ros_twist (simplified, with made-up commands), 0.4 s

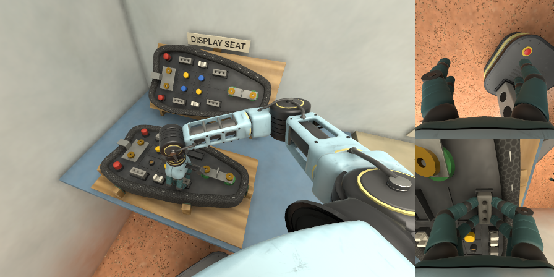R 408 -86 887, 0 1 -100, -66 75 1, 16, tips 19 -16 129, 19 16 130, -19 16 130, -19 -16 130. L 63 318 485, 0 0 -100, 48 -88 0, 112, tips 19 66 131, 19 -66 131, -19 -66 131, -19 66 131. Base. Head -29 50. Camera 118 -37 1451, 56 -31 -77, -48 -88 0

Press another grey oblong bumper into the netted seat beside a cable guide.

right_twist: {linear: {x: 0.002, y: 0.000, z: 0.012}, angular: {x: 0.00, y: 0.00, z: 0.00}}
right_gripper: {position: 0.017}
right_thumb: {thumb_x: -0.002, thumb_y: -0.084, thumb_z: 0.047}
right_index: {index_x: 0.000, index_y: 0.118, index_z: 0.090}
right_middle: {middle_x: 0.000, middle_y: 0.115, middle_z: 0.087}
right_ring: {ring_x: 0.000, ring_y: -0.117, ring_z: 0.089}
left_twist: {linear: {x: 0.001, y: 0.000, z: 0.000}, angular: {x: 0.00, y: 0.00, z: 0.00}}
left_gripper: {position: 0.112}
left_thumb: {thumb_x: 0.000, thumb_y: 0.000, thumb_z: 0.000}
left_index: {index_x: 0.000, index_y: 0.000, index_z: 0.000}
left_middle: {middle_x: 0.000, middle_y: 0.000, middle_z: 0.000}
left_ring: {ring_x: 0.000, ring_y: 0.000, ring_z: 0.000}
cmd_vel: {linear: {x: 0.000, y: 0.000}, angular: {z: 0.000}}
head: {pan: 0.00, tilt: 0.00}
